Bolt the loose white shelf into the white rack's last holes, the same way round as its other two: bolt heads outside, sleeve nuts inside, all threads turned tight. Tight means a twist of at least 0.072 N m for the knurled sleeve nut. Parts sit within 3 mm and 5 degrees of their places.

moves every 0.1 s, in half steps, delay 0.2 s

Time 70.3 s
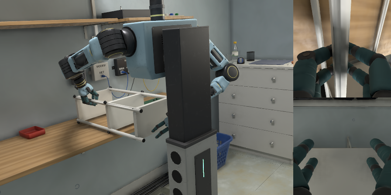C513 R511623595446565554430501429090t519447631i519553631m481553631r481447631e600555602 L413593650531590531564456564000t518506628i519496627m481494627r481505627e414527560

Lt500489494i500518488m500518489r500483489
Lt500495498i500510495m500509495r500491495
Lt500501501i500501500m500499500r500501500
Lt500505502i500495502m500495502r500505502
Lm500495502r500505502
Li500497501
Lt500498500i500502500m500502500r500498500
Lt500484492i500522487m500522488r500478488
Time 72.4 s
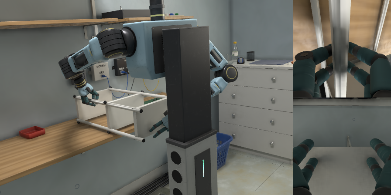C513 R508623598446565554430501429090t519447631i519553631m481553631r481447631e598556603 L413593650531590531564456564000t518508628i519494627m481492627r481507627e414527560

Lt500481488i500528478m500528479r500472479
R498500501 Lt500487493i500521486m500520487r500480487
Lt500493497i500513493m500512494r500488493
Lt500499500i500504498m500503499r500497499
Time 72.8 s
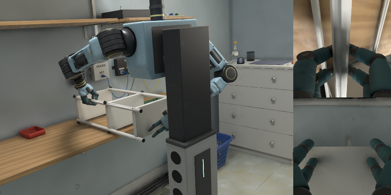C513 R507623599446565554430501429090t519447631i519553631m481553631r481447631e598557603 L413593650531590531564456564000t518506627i519496626m481494626r481504626e414527560

Lt500505503i500494503m500494503r500506503
hold
Li500496502
Lt500500501i500500501m500499501r500501501
Lt500498500i500502500m500502500r500498500
